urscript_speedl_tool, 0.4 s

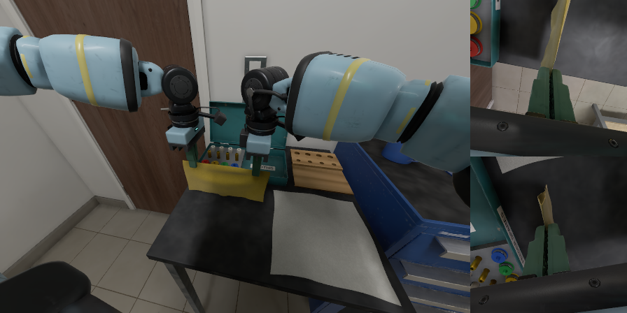R 57 275 321, 0 100 1, -20 1 -98, 2. L -119 276 357, 0 100 0, -21 0 -98, 2. Base. Head 20 36. Camera 413, 0 58 81, 100 0 0

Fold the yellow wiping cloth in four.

speedl(in_tool([-0.002, 0.003, 0.002, 0.00, 0.00, 0.00]), a=5) # right
rq_move(248) # right
speedl(in_tool([0.001, 0.002, 0.003, 0.00, 0.00, 0.00]), a=5) # left
rq_move(248) # left
set_base([0.000, 0.000, 0.000])
set_head([0.00, 0.00])
